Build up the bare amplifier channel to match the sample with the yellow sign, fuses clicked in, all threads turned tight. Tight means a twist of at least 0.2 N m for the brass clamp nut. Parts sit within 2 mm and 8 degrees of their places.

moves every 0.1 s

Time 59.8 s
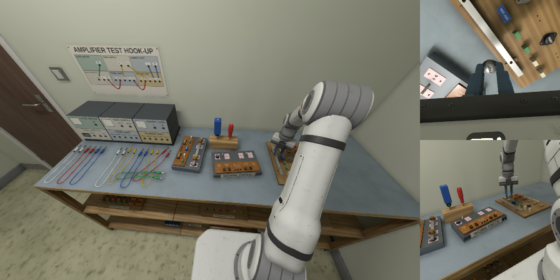C543 R590653386501600500576500435019e562538319

R447500507500522500500
R447500507500522501500
R447499507500522501500
R447500507500521500500
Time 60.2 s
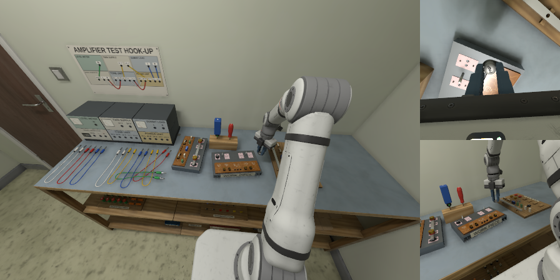C543 R566653390501600500550500414019e551536320

R447500507500521500500
R446500507500522501500
R446499507500522501500
R447500507500522500500
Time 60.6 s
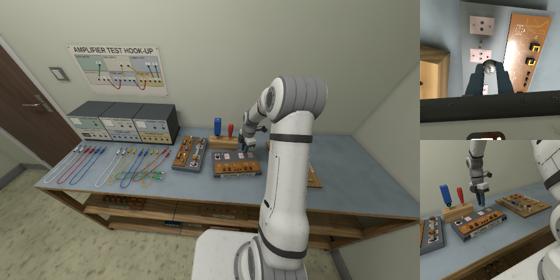C543 R543653393500600500520500402019e540536321

R448501507501522500500
R451507507501520501500
R456514506500518501500
R473519503500511501500
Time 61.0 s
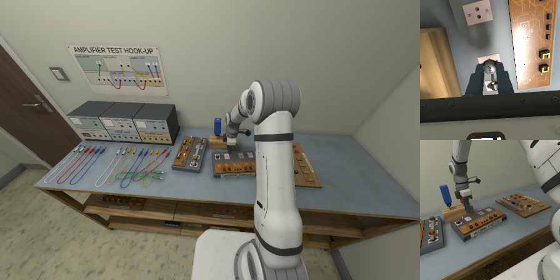C543 R523658395500600500492500400019e530538325

R490519501500504500500
R499513500
R500506500
hold
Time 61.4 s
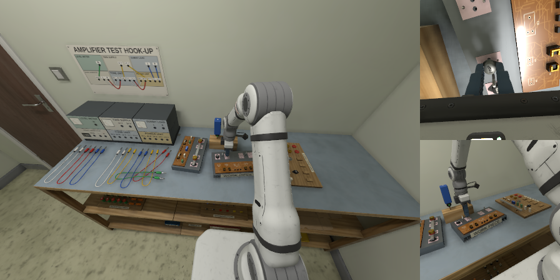C543 R522663396500600500490500401019e529541328

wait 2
R500500500
hold
R500501500501500500500
R500502500
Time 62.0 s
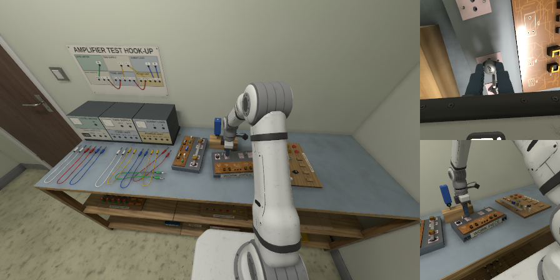C543 R522663396500600501490501401019e529541328

R500504500
R500505500
R500505500
R500505500
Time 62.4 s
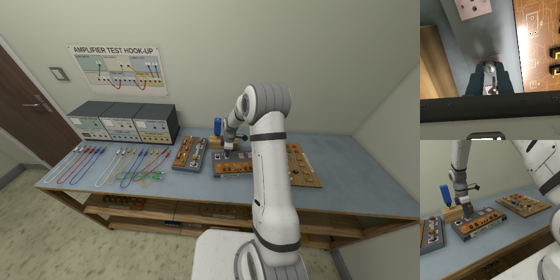C543 R522665396500600501490501401019e528542329

hold
hold
hold
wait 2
R500502500
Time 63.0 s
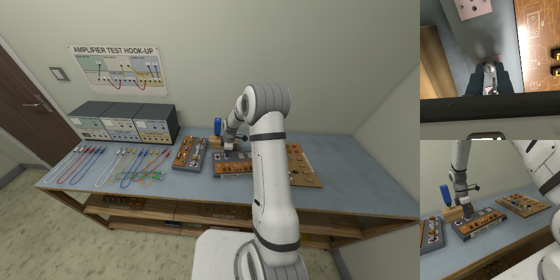C543 R522666396500600501490501401019e528542329

R500504500
R500504500
hold
R500500499
hold
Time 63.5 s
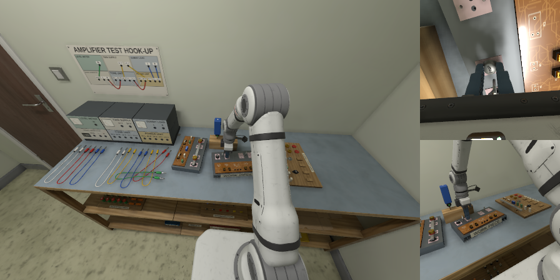C543 R522667396500600501490501401019e528543330

R500500500500500501510
hold
R500500500500500500500
hold
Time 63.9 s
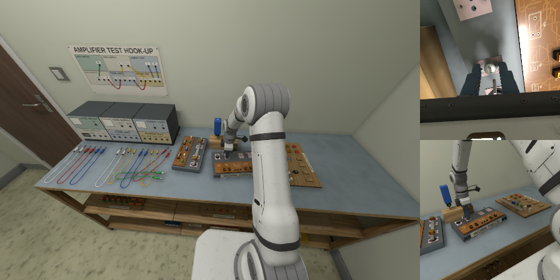C543 R522667396499600501490501401029e529543330

hold
hold
R500493500
R500485500
R502473500500499500500
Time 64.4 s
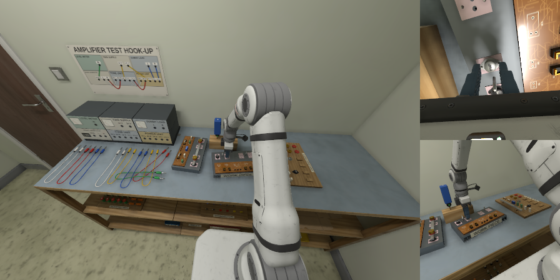C543 R522664396500600501490501401029e529541328

R507467500500497500503
R525475499500490500500
R543488499500483500500
R552496500499480500500
